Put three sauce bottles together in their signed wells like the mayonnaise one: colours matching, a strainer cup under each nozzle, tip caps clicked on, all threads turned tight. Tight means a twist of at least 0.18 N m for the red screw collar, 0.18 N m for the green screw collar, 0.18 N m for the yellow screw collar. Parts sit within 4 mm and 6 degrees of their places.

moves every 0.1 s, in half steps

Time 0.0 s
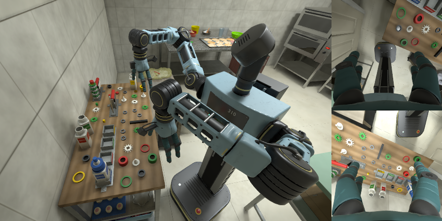C542 R472609424500600500555500417112t519434631i519566631m481566631r481434631e524568479 L502617334500600500445500584112t519566631i519434631m481434631r481566631e561575287

R504498499 L504498499
R504492499 L504494499
R504480499e498482498 L504480499e498482502
R504462499e498464498 L504462499e498464502
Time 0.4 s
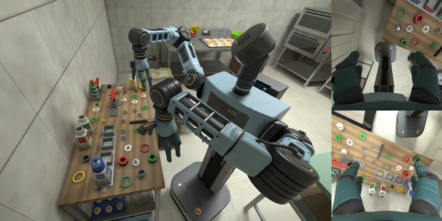C542 R472607424500600500555500417112t519434631i519566631m481566631r481434631e524567479 L502615334500600500445500584112t519566631i519434631m481434631r481566631e561575287

R504444499e498448498 L504444499e498448502
R504438499e498442498 L504438499e498444502
R504440499e498442498 L504442499e498444500
R504454499e498450500 L502454500e498452498
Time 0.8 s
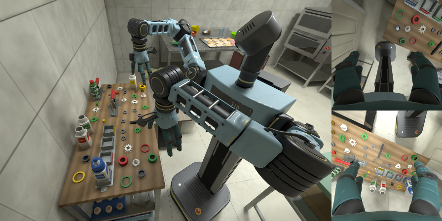C542 R473598424500600500555500417112t519434631i519566631m481566631r481434631e524559479 L502606334500600500445500584112t519566631i519434631m481434631r481566631e561566287

L502474500e498468500
hold
hold
hold
hold
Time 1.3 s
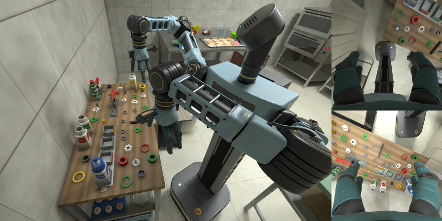C542 R472596424500600500555500417112t519434631i519566631m481566631r481434631e524555479 L502604334500600500445500584112t519566631i519434631m481434631r481566631e561562287

B499495497
B498484489
B496471480
R496502513 B494460473
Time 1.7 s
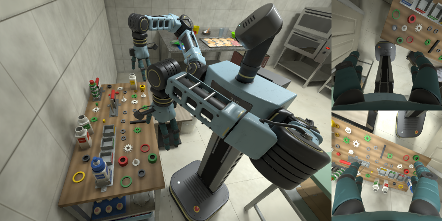C542 R472595431500600501553501415112t519434631i519566631m481566631r481434631e525555487 L499604340500600501448499585112t519566631i519434631m481434631r481566631e556562293

B493455469
B493455469
B494461473
B496471480
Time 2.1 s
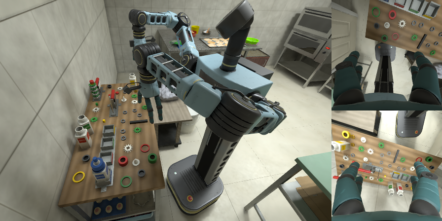C542 R468597459500600500546499411112t519434631i519566631m481566631r481434631e526555509 L487604366500600499455501589112t519566631i519434631m481434631r481566631e540562314

B498486490
hold
hold
hold
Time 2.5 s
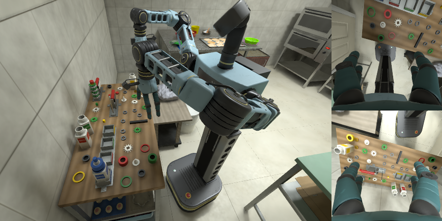C542 R468596465500600500543500410112t519434631i519566631m481566631r481434631e526554513 L485604371500600500457500590112t519566631i519434631m481434631r481566631e538562317

hold
hold
hold
hold
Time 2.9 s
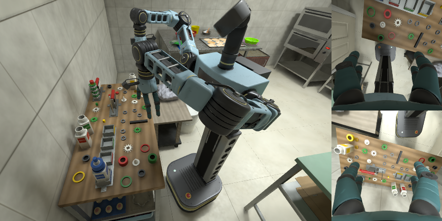C542 R468596467500600500543500410112t519434631i519566631m481566631r481434631e527555513 L485604373500600500457501590112t519566631i519434631m481434631r481566631e538562318

hold
hold
hold
hold
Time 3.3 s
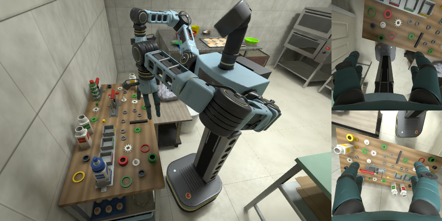C542 R468596466500600500543500410112t519434631i519566631m481566631r481434631e527555513 L485604372500600500457500590112t519566631i519434631m481434631r481566631e538562318

R496506509t500502500i500498500m500498500r500502500 L510502490
R489514516t500512500i500488500m500488500r500512500 L520506474
R473530531 L539512444
R460544546t500511500i500489500m500489500r500511500 L555520421
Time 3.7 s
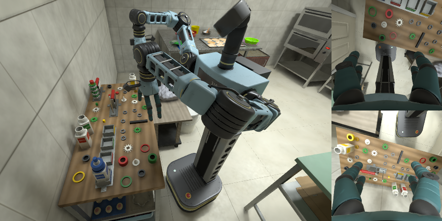C542 R466598468500600500543500410097t519444632i519557632m481557632r481443632e526556514 L487605369500600500457500590112t519566631i519434631m481434631r481566631e540563314

R444560563t500511499i500490499m500490499r500510499e484526511 L569526398
R435570577500500502500t500511500i500489500m500489500r500511500e479528510 L577528386
R428576584t500511500i500489500m500489500r500511500e473528509 L582530379
R427578589t500512500i500488500m500488500r500512500e469530508 L585532377
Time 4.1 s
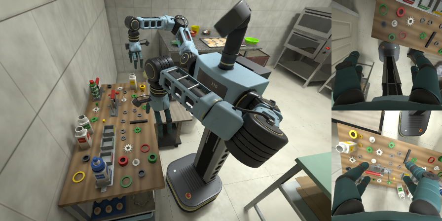C542 R456608479501600499543499410073t519456631i519545631m481545631r481455631e523560516 L498609352499600500457499590112t519566631i519434631m481434631r481566631e552567299

R431580592t500512500i500489500m500489500r500511500 L587532376
R436582595t500512500i500489500m500489500r500511500 L587532374
R445582599t500511500i500488500m500488500r500512500 L587532374
R454582604t500505500i500489500m500489500r500511500 L587532374
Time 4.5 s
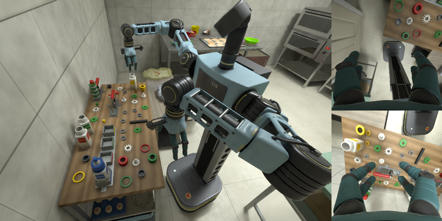C542 R445621494501600499543498410046t519471631i519533631m481533631r481467631e518566517 L511614333499600500457499590112t519566631i519434631m481434631r481566631e572574287

R465582610t500504500i500495500m500495500r500505500 L587532374
R474580613i500498499m500498499r500502499 L587532376
R482580615t500509498i500489497m500489497r500511497 L584532379
R487578616t500501500i500498500m500498500r500502500 L581530384
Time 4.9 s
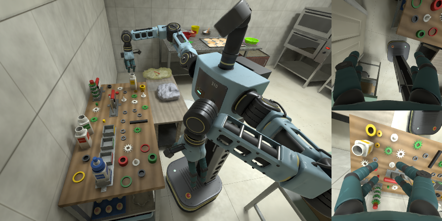C542 R439634511500600499543499410034t519476631i519526631m481526631r481474631e515571518 L524620313499600501457499590112t519566631i519434631m481434631r481566631e593582282

R490576612t500507498i500488497m500488497r500512497 L571526398
R491570605t500497501i500503501m500503501r500497501 L560522414
R492562593 L543516437
R496550576 L531510458
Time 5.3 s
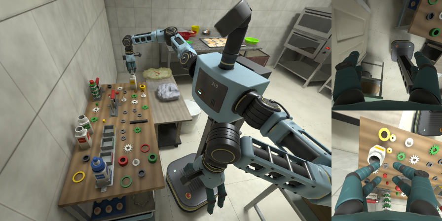C542 R438645526500600499544499410026t519478631i519521630m481521630r481479630e512577518 L533623300500600500457499590112t519566631i519434631m481434631r481566631e607587284

R498536555 L518506476
R499522537
R500512520
hold
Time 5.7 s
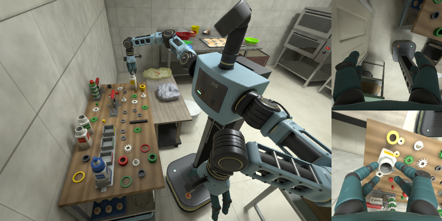C542 R437651535500600499544499410033t519476631i519525631m481525631r481475631e510581518 L536624296500600500457500590112t519566631i519434631m481434631r481566631e609588284

hold
hold
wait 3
R506498499 L504498499
hold
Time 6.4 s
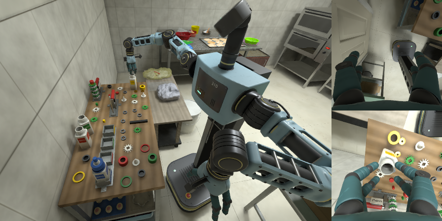C542 R437651536500600500543500410033t519476631i519525631m481525631r481475631e510581518 L536624296500600500457500590112t519566631i519434631m481434631r481566631e609588284

hold
hold
hold
R500506498t500502500i500499500m500499500r500501500
R497516496t500501500
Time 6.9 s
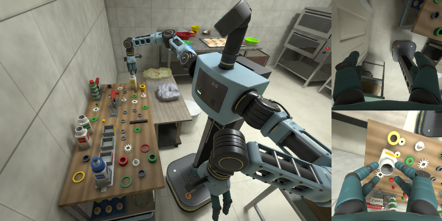C542 R437652536500600500543500410033t519476631i519525631m481525631r481475631e510581518 L536624296500600500457500590112t519566631i519434631m481434631r481566631e609588284

R497530496
R500538498
R502538500
R504532499 L504500499
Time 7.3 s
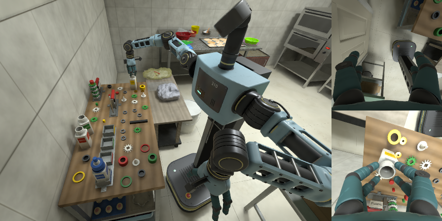C542 R436657536500600500543500410031t519477631i519524631m481524631r481476631e509583518 L536624296500600500457500590112t519566631i519434631m481434631r481566631e609588284

R504520499
R502510500
hold
hold
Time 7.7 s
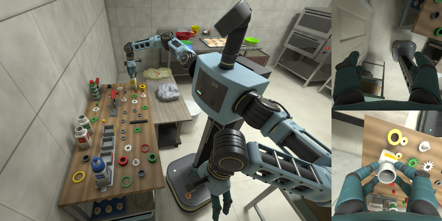C542 R436660536500600500543500410031t519477631i519524631m481524631r481476631e508584518 L536624296500600500457500590112t519566631i519434631m481434631r481566631e609588284

hold
R502498500500502500500t500506500i500495500m500495500r500505500
hold
Rt500506500i500495500m500495500r500505500
Rt500506500i500495500m500495500r500505500
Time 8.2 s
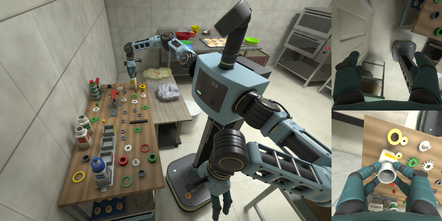C542 R436660536500600500543500410021t519482631i519520631m481520631r481480631e508585518 L536624296500600500457500590112t519566631i519434631m481434631r481566631e609588284

R504498499t500501500i500495500m500499500r500505500
R504496499i500498500m500501500r500499500
R504486499t500507497i500492497m500490497r500509497
R504470497500498500500t500513495i500483493m500480493r500518493
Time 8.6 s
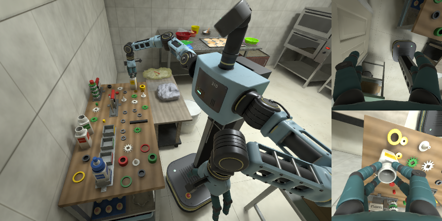C542 R436660536500600500543500410017t519484631i519517631m481520631r481481631e508584518 L536624295500600500457500590112t519566631i519434631m481434631r481566631e609588284

R503442491t500515494i500480492m500477491r500522491
R505420481t500512495i500482492r500521491
R508412464i500482492m500478490
R510418445t499512495i500481491m500477490r500522490e522454500
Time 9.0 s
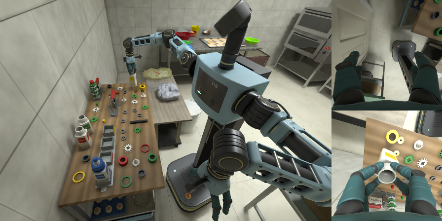C542 R436649533500600500543500410012t520487630i519515630m481518631r481483631e510580518 L536624296500600500457500590112t519566631i519434631m481434631r481566631e609588284

R516436418t499513495i500480491m500476489r500523489e522452498
R517456393
R520476372
R522490362
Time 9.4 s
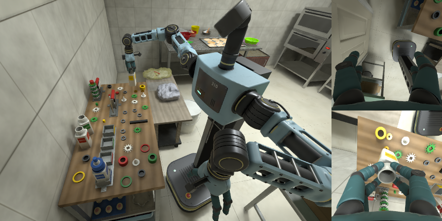C542 R438641521500600500543501410011t520488630i519515630m481517631r481483631e514573518 L536624296500600500457500590112t519566631i519434631m481434631r481566631e609588284

R523498356
R523502356
R522504354
R523504356
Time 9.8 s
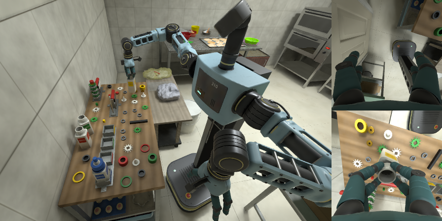C542 R441641499500600501543501410011t520488630i519515630m481517631r481483631e514572517 L536624295500600500457500590112t519566631i519434631m481434631r481566631e609588284

R521504360
R521504368
R518504385
R515502404
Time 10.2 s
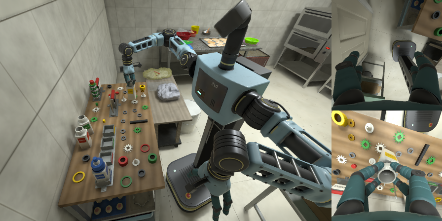C542 R444642477500600501544501410011t520488630i519515630m481517631r481483631e508580517 L536624295500600500457500590112t519566631i519434631m481434631r481566631e609588284

R512502431
R508500454
hold
R504500489
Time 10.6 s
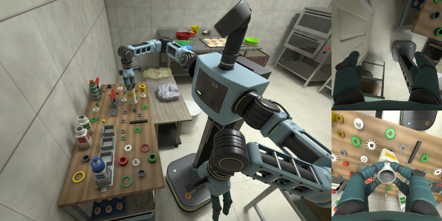C542 R445642465500600500543500410011t520488630i519515630m481517631r481483631e503590515 L536624295500600500457500590112t519566631i519434631m481434631r481566631e609588284

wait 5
Rt498512495i501480491m501476489r501523489
R502500502
hold
hold
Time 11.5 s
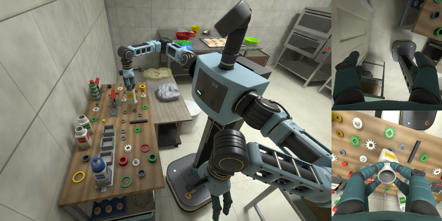C542 R445642465500600500543500410011t519487630i519515630m481517631r481483631e503591515 L536624295500600500457500590112t519566631i519434631m481434631r481566631e609588284

Ri501480491m501476489r501523489 B500499503
Ri501480490m501476488r501523488 B501495513
Ri501480490m501476488r501523488 B501490528
Rt499511495i501480490m501476488r501523489 B502486543
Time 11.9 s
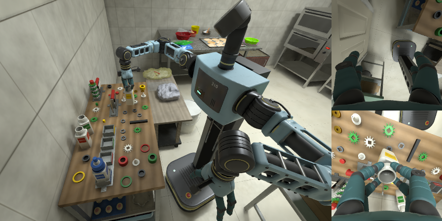C542 R444642462500600500546500411011t519487630i519515630m481518631r481484630e498591514 L538624295500600500455500589112t519566631i519434631m481434631r481566631e613588287

Ri501480490m501476488r501523489 B503482555
Ri501480490m501476488r501523489 B504478564
Ri501480491m501476489r501523489 B504475570
Ri501480491m501476489r501523489 B504475574
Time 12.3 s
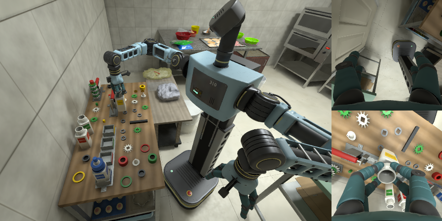C542 R430642442500600500562500422011t519487630i519515630m481517631r481483630e475591504 L556624297500600500438500579112t519566631i519434631m481434631r481566631e629588302

Ri501480491m501476489r501523489 B504475575
Ri501480491m501476489r501523489 B504476572
Ri501480491m501476489r501523489 B504478565
Ri502480491m501476489r501523489 B503481556
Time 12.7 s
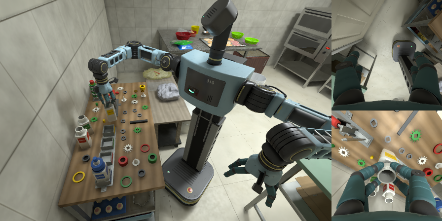C542 R421642419500600500577500436011t519487630i519515630m481517631r481483630e452591489 L574624303500600500423500564112t519566631i519434631m481434631r481566631e645588323

Ri502480491m502476488r502523489 B502485545
Ri502480491m502476488r502523489 B501489531
Ri502480491m502476488r502523489 B501494516
Ri502480491m502476488r502523489
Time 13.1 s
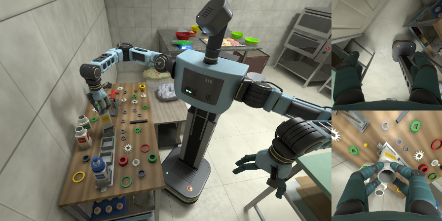C542 R418642407500600500583500444011t519487630i519515630m481517631r481483630e442591480 L581624307500600500417500556112t519566631i519434631m481434631r481566631e650588334

Ri502480491m502476488r502523489 L504500499
Ri502480491m502476488r502523489
Ri502480491m502476488r502523489
Ri502480491m502476488r502523489
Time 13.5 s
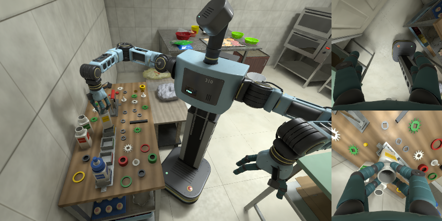C542 R418642407500600500583500444011t519487630i519515630m481517631r481483630e442591480 L582624306500600500417500556112t519566631i519434631m481434631r481566631e650588334

Ri502480491m502476488r502523489
Ri502480491m502476489r502523489
Ri502480491m502476489r502523489
Ri502480491m502476489r502523489
Ri502480491m502476488r502523489
Rt498511496i502480491m502476488r502523489
Ri502480491m502476488r502523489
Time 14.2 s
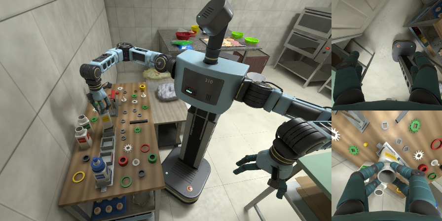C542 R418642407500600500583500444011t519487630i519515630m481517631r481483630e442591480 L582624306500600500417500556112t519566631i519434631m481434631r481566631e650588334

Ri502481491m502476488r502523489
R502500502500502500500i502481491m502476488r502523489
R502502502500508500500i502481491m502476488r502523489
R503504504500518500500i502481491m502476488r502523489
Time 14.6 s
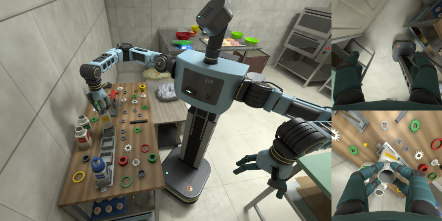C542 R418642407500600500583500444011t519487630i519514630m481517631r481483630e442591480 L582624306500600500417500556112t519566631i519434631m481434631r481566631e650588334

R501510506500530500500i502481491m502476488r502523489
R501514506500540500500i502481491m502476488r502523489
R501516506500546500500i502481491m502476488r502523489
R503516506500546500500i502481491m502476488r502523489
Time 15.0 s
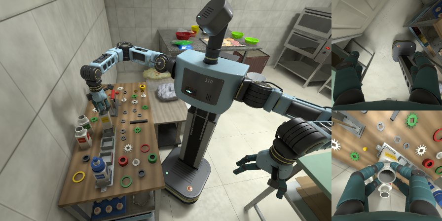C542 R418645407500600500570500429011t519487630i519514630m481517630r481483630e442590480 L582624306500600500417500556112t519566631i519434631m481434631r481566631e650588334

R503512504500540500500i502481491m502476488r502523489
R503508504500532500500i502481491m502476488r502523489
Ri502481491m502476488r502523489
Ri502481491m502476488r502523489
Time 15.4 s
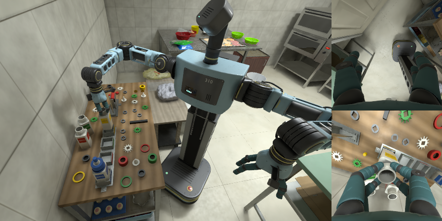C542 R418646408500600500555500416011t519487630i519514630m481517630r481483630e442589480 L582624306500600500417500556112t519566631i519434631m481434631r481566631e650588334

Ri502481491m502476488r502523489
Ri502481491m502476488r502523489
Ri502481491m502476488r502523489
Ri502481491m502476488r502523489
Ri502481491m502476488r502523489
Ri502481491m502476488r502523489
Ri502481491m502476488r502523489
Ri502481491m502476488r502523489
R500500502498498502500i502481491m502476488r502523489
R500502502498492502500i502481491m502476488r502523489
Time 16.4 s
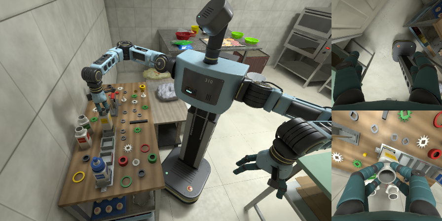C542 R418647408500600500554500416011t519487630i519514630m481517630r481483630e443589480 L582624306500600500417500556112t519566631i519434631m481434631r481566631e650588334

R501506504498490502500i502481491m502476488r502523489
R503510504i502481491m502476488r502523489
R502518502i502481491m502476488r502523489
R502526502i502481491m502476488r502523489
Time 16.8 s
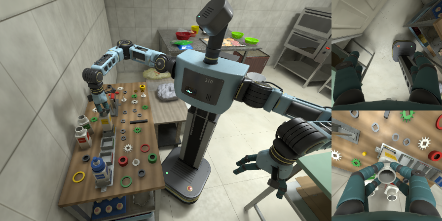C542 R418649408499600499558500418011t519487630i519514630m481517630r481483630e443588481 L582624306500600500417500556112t519566631i519434631m481434631r481566631e650588334

R502534502i502481491m502476488r502523489
R502538502i502481491m502476488r502523489
R502538502i502481491m502476488r502523489
R502538502i502481491m502476488r502523489
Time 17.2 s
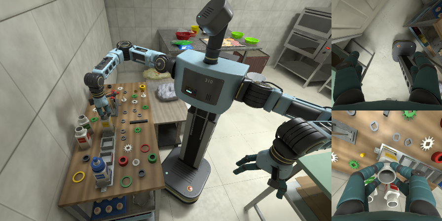C542 R418655408499600499558500418011t519487630i519514630m481517630r481483630e442589480 L582624306500600500417500556112t519566631i519434631m481434631r481566631e650588334

R502534502i503481491m502476488r502523489
R500528502i503481492m502476488r502523489
R500518502i503481492m502476488r502523489
Ri503481492m502476488r502523489
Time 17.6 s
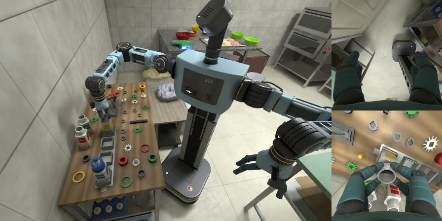C542 R418659408499600499558500418011t519487630i519515630m481517630r481483630e442591480 L582624306500600500417500556112t519566631i519434631m481434631r481566631e650588334

R502504502i503481491m502476488r503523488
Ri503481491m503476488r503523488
Ri503481491m503476488r503523488
Ri503481491m503476488r503523489
Ri503481491m503476488r503523489
Ri503481491m503476488r503523489
Rt499508497i502487495m502482493r502517493
Rt500502499i501496498m501495498r501505498
R501502504500498500500t500499500i500501500m500501500r500499500
Rt500497500i500503500m500503500r500497500
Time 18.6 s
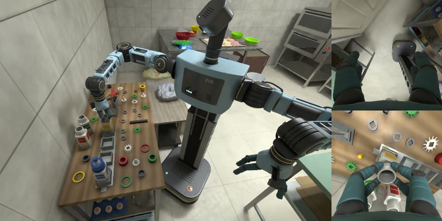C542 R418659408499600499558500418014t519486630i519516630m481519631r481482630e442591480 L582624306500600500417500556112t519566631i519434631m481434631r481566631e650588334

Rt500493500i500505500m500505500r500495500
Rt499482500i500515500m500515500r500485500
R500498502t499482500i500518500m500516500r500484500
R502484502500502500500t500490500i500511500m500509500r500492500
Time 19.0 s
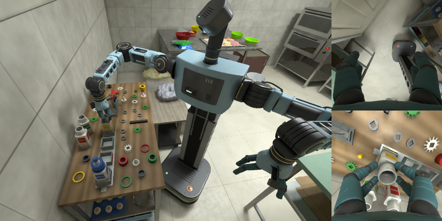C542 R418660408499600499558500419040t519471631i519527630m481530631r481470631e442591480 L581624306500600500417500556112t519566631i519434631m481434631r481566631e650588334

R500464500502502500500t500498500i500504500m500501500
R498434500i500499501r500502501
R490412502
R478404502
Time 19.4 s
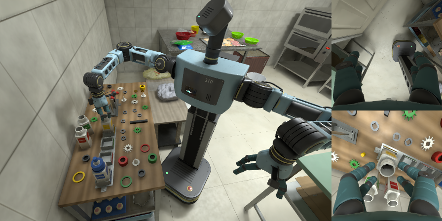C542 R417651408499600500558500418046t519469631i519531631m481532631r481469631e442590480 L582624306500600500417500556112t519566631i519434631m481434631r481566631e650588334

R464414503
R446442504
R428474505
R409514504
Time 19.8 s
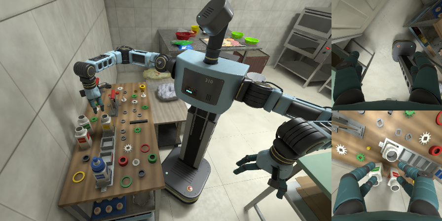C542 R409640408500600500558500418046t519469631i519531631m481531631r481469631e441596477 L582624306500600500417500556112t519566631i519434631m481434631r481566631e650588334

R401542504
R407554503
R423554502
R445540502
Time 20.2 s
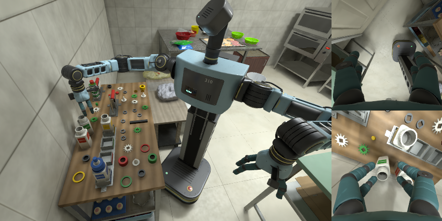C542 R394647408501600500558499418046t519469631i519531631m481531631r481469631e439606469 L581624306500600500417500556112t519566631i519434631m481434631r481566631e650588334

R464528503500500502500
R480516504
hold
hold
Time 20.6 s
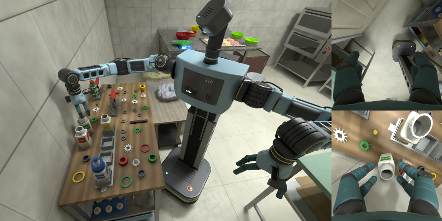C542 R390651408501600500558500418046t519469631i519531631m481531631r481469631e439609466 L582624306500600500417500556112t519566631i519434631m481434631r481566631e650588334

hold
hold
R502500500
R502506500t500501501
R502516498500500502500
